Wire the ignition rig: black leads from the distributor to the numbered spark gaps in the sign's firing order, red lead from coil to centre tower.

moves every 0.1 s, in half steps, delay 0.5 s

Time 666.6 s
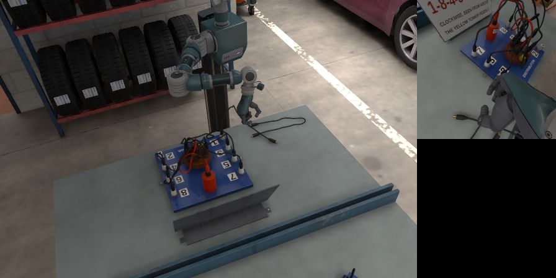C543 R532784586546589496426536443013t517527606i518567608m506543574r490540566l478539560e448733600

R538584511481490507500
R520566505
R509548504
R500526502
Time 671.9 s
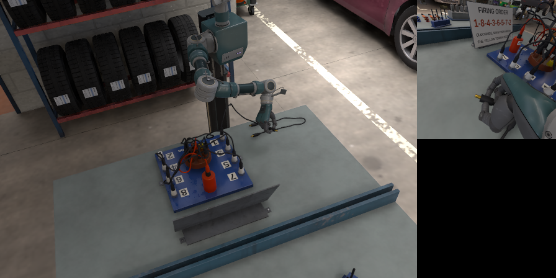C543 R553804588535590474438502421003t518533606i519558608m507545563r490542556l478542551e476742600

R453416477523524478500
R455426478524524480500
R458434480524524480500
R458442482526526479500e450482513
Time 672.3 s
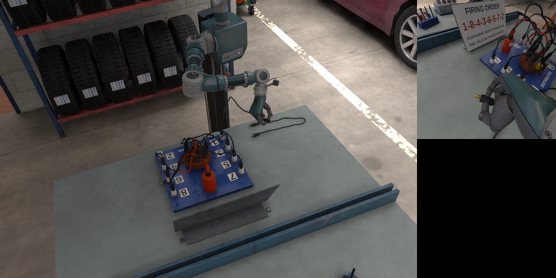C543 R545784583544588483432521429003t518533606i519558608m507545563r490542556l478542551e463734599

R457448484526526479500e448490513
R457452486524526480500e454494514
R460460488524524480500
R462466489524524481500
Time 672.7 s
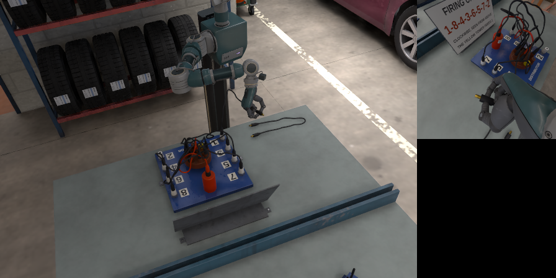C543 R536768578555583490427542446003t518533606i519558608m507545563r490542556l478542551e449729600

R463468491526524481500
R463472493526526481500
R464476495526526481500
R464480497526524481500
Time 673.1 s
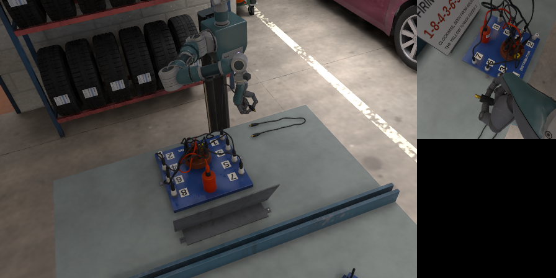C543 R527757575566575493427561469003t518533606i519558608m507545563r490542556l478542551e439726603

R463484499526524481500
R463488501526524481500
R464492503526524481500
R466494503527524483500
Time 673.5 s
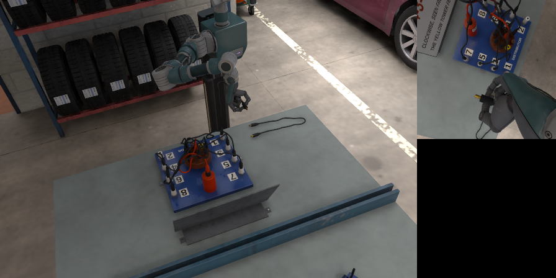C543 R520751572574567493433574493003t518533606i519558608m507545563r490542556l478542551e431727606

R466498503527524483500
R466500505527524483500
R465502507527526483500
R465504507527526483500
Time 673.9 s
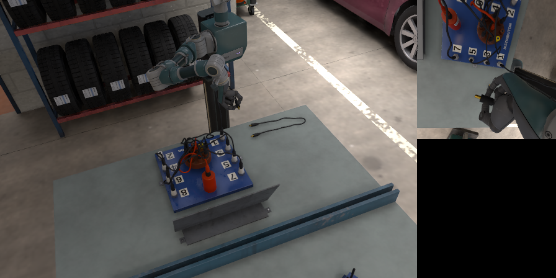C543 R513748572582557492445581518003t518534606i519558608m507545563r490542556l478542551e424729609

R465508507527524483500
R465510509527524483500
R465512509527526483500
R467514508527526483500
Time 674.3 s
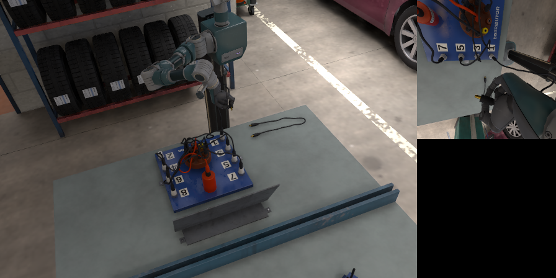C543 R506747572586549487460582541003t518534606i519558608m507545563r490542556l478542551e416731613

R467516508527526483500
R468518510527526483500
R466520511527526483500
R466524511527526483500
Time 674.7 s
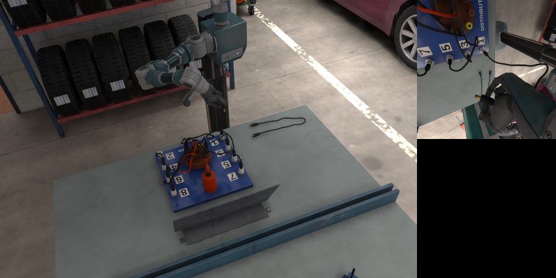C543 R498748572589541480479576562003t518534606i519558608m507545563r490542556l478542551e408733620

R466526511525526485500
R466528511525528485500
R466530511525528485500
R463532509525528485500
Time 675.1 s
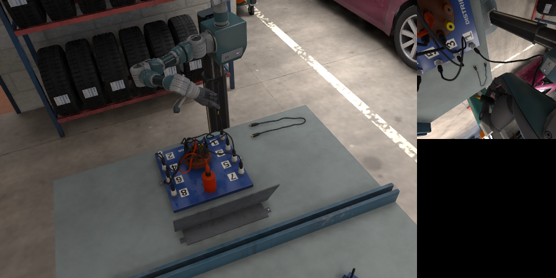C543 R491752573589535471500564577003t518534606i519558608m507545563r490542556l478542551e400734627

R465536509525528485500
R465538509525528485500
R465540507523528486500
R465542507523530486500
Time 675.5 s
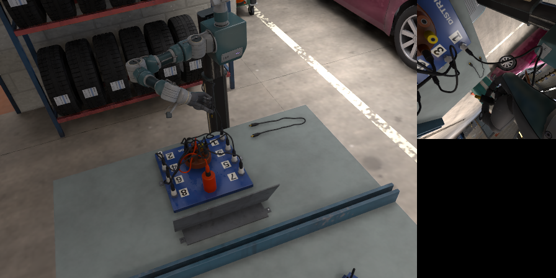C543 R484757574586532460522548585003t518534606i519558608m507545563r490542556l478542551e393734637

R464548505523530486500
R466552505523530486500
R468556498524530488500
R476556494522530488500e496508507
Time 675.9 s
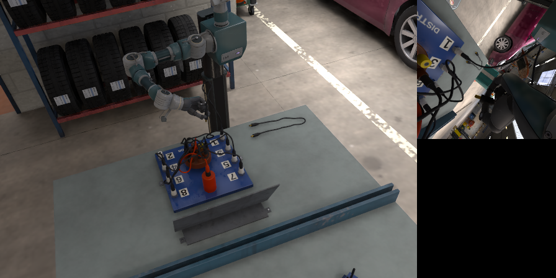C543 R476765574580531449543530585003t518534606i519558608m507545563r490542556l478542551e388731646

R484558487518528491500
R495554481515522492500
R507544478
R515530478
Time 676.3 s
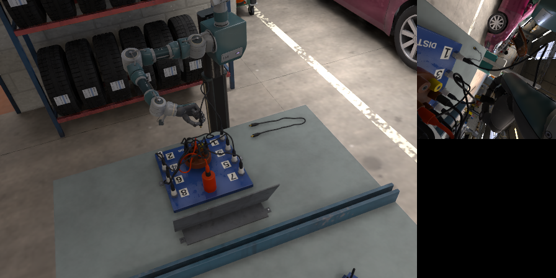C543 R469775574572533438562511578003t518534606i519558608m507545563r490542556l478542551e385729652

R513514486500500500500
hold
hold
hold
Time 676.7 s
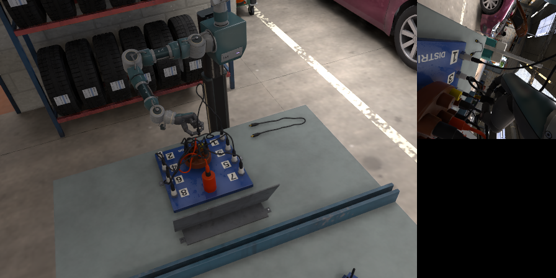C543 R465786570562536431575497566003t518534606i519558608m507545563r490542556l478542551e385730652

hold
hold
hold
hold
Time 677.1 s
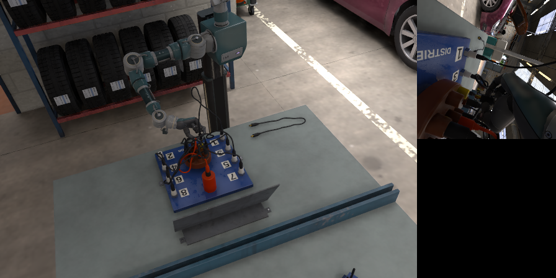C543 R467789567562537431575497566003t518534606i519558608m507545563r490542556l478542551e387732647

R500500502
R500504500502500501500
R500510498504500501500
R501512498504500501500
R501512498
R500510502502500500500
R501510504
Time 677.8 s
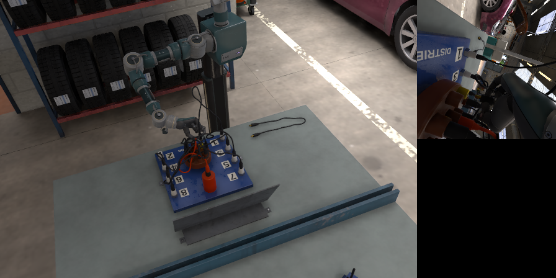C543 R467790567562537431575497566003t518534606i519558608m507545563r490542556l478542551e387732647

R501510504
R500510502
hold
hold
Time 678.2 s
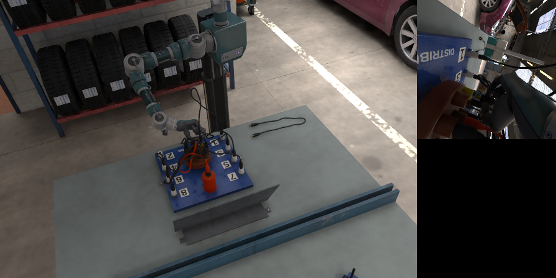C543 R467792566562539432575496566003t518534606i519558608m507545563r490542556l478542551e388733646

hold
hold
R500504502
R500508502
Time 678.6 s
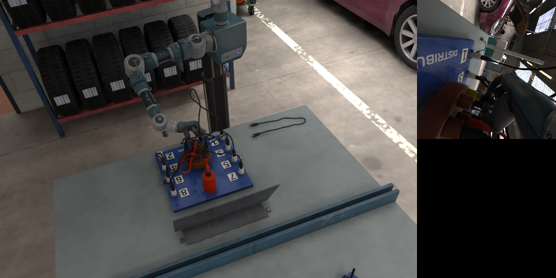C543 R467794566562539432575495566003t517534606i519558608m507545563r490542556l478542551e389733645

R496514499
R493518496
R493524496
R493524496500502502500
R496524499
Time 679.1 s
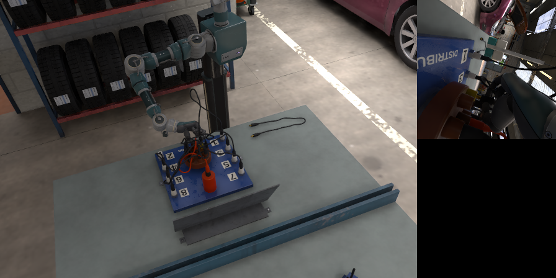C543 R467795566562539432575495566003t517534606i519558608m507545563r490542556l478542551e389733644

R498522499
R497522495
R496522493
hold
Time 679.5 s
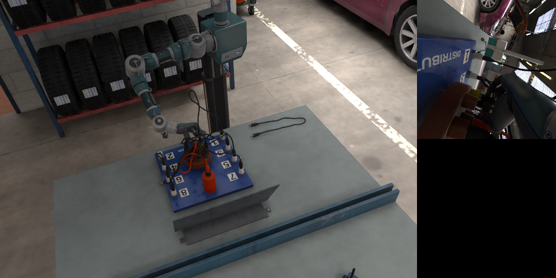C543 R467796566563538432575495566002t517534605i519559608m507545563r490542556l478542551e390734643

R495514497
hold
hold
hold
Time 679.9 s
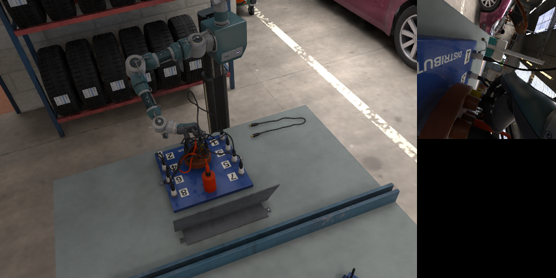C543 R467797566562538432575495566002t516535605i519559608m507545563r490542556l478542551e390734643

R496512499
R499506502
R503500503
R503498505
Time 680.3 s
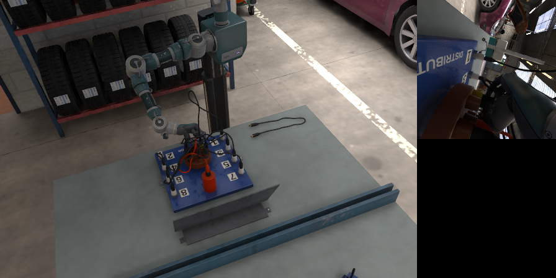C543 R467798566562539432575495566002t516535605i519560608m507545563r490542556l478542551e390734642

R503498505
hold
hold
hold
hold
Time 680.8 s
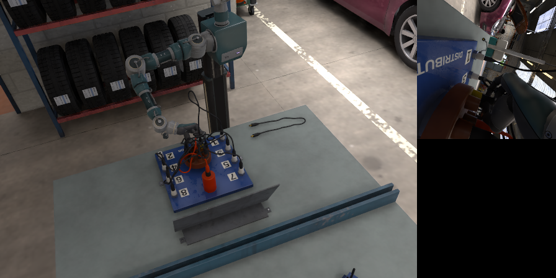C543 R467797566562539432575495565002t517535605i519559608m507545563r490542556l478542551e389734643

R501500504
R501502504t502517491r499501500
Rt502511495i502487492m500500502r500500502l500499501
R501500504t501502499i500499497m500499507r500498506l500499503
Rt500495500i498507499m500499507r500498505l501498507
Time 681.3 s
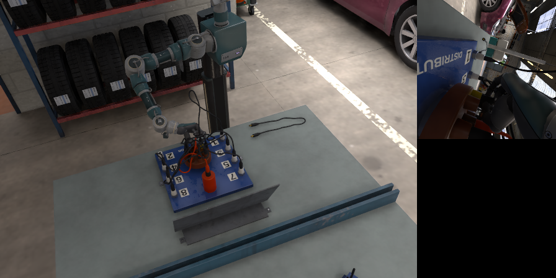C543 R467797566562539432576495565003t517534606i519559608m507545563r490542556l478542551e389734644

Rt500493501i497508499m500500506r500498507l501499505
Rt500492501i498508500m500500506
Ri499504501r500500504l500500502
Rt500499500i500501500r500500502
Ri500499500m499501504l500500502
Rm499501504
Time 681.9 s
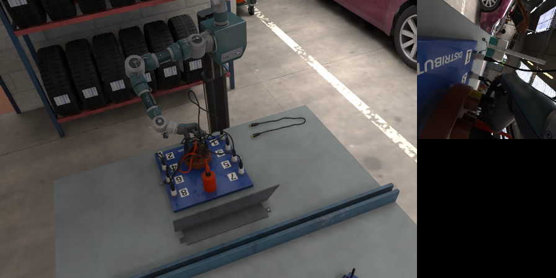C543 R467797566562539432575495565006t517532606i519563607m507544569r490541561l478540556e389734643

R503500503
R493496514m500501504
R482494525
R465488542m500500501
R456486553m500500498
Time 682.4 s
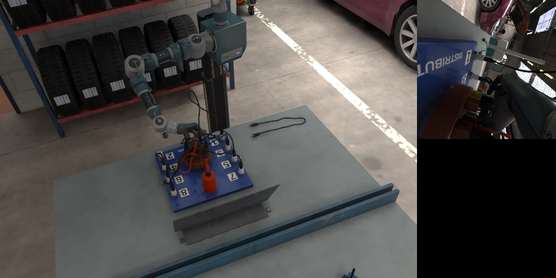C543 R466797567562539432575495565014t517526606i517568608m506543573r490540566l478539559e389734644

R453484557
R458486552
R467490539e486488543
R476492529e491494529
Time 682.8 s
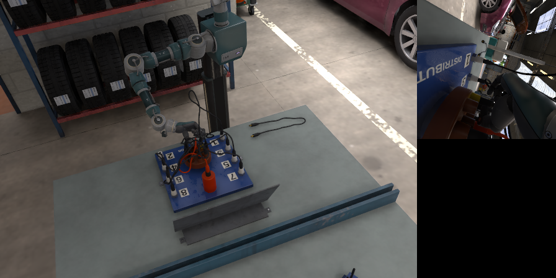C543 R464797570562539432575495566014t517527606i517567608m506544577r490540566l478540559e388733646

R489494515
R498498507
R502500501
hold
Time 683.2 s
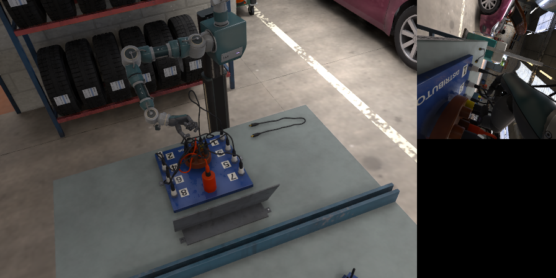C543 R455794580561539432576495565014t517527606i517567608m506544575r490540566l478540559e384727656

hold
hold
hold
hold
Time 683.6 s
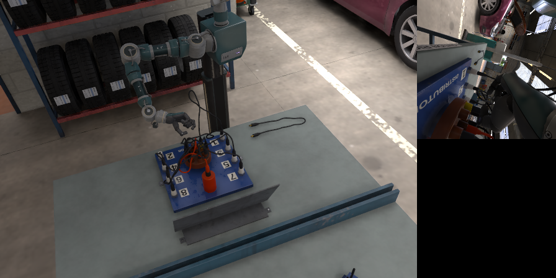C543 R452794583562539432575495565014t517527606i517567608m506544574r490540566l478540559e383726660

R502500501
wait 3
B496500500
B485500501
B470500502
B459500502
B459500501
B469500501
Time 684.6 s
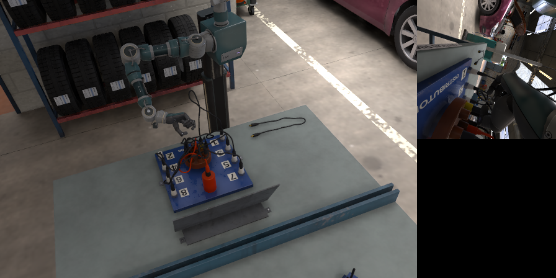C543 R453794582562539432575495565014t517527606i517567608m506544574r490540566l478540559e383726660

hold
hold
hold
hold
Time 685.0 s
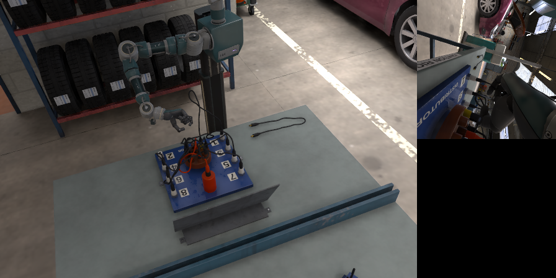C543 R447794593562539432575495566014t517527606i517567608m506544574r490540566l478540559e378726669

hold
hold
hold
hold
